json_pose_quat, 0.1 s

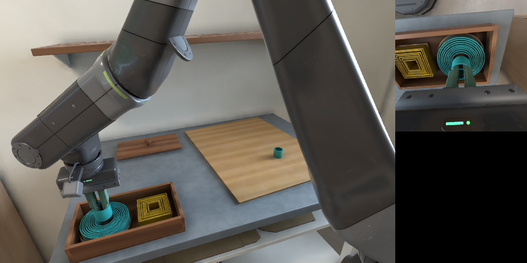R 400 426 69, 10 0 -99, -2 100 0, 10. Base. Camera -43 304 437, 88 -23 -42, -28 -96 -5
{"arm": {"position": [0.400, 0.426, 0.069], "rotation": [0.050, -0.008, 0.999, 0.000], "gripper": 0.010}, "base": [0.000, 0.000, 0.000]}

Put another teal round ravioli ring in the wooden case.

{"arm": {"position": [0.400, 0.426, 0.064], "gripper": 0.012}}
